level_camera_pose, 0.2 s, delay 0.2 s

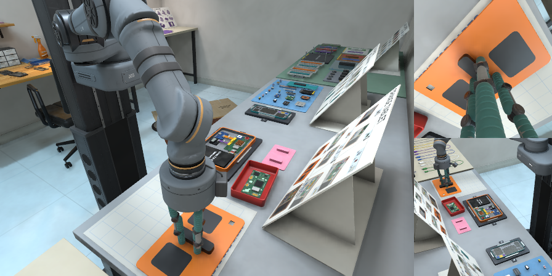R -41 467 342, -1 100 1, -55 0 -83, 33. Base. Camera 488, -1 52 85, 100 2 0
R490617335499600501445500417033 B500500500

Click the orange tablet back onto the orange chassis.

R490612335499600501445500417000
